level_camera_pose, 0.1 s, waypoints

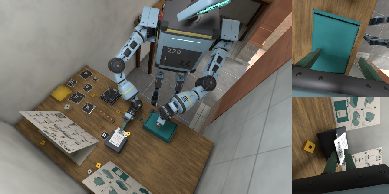R -109 1036 328, -46 31 -83, -14 -95 -27, 22. L 173 988 390, 5 99 13, 53 -14 84, 110. Base. Camera 1116, 5 86 50, 100 -6 0
R473759332454531417486405473022 L543747347505599513553486584110 B500500500

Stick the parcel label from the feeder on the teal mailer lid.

R473759332454532417486405472011
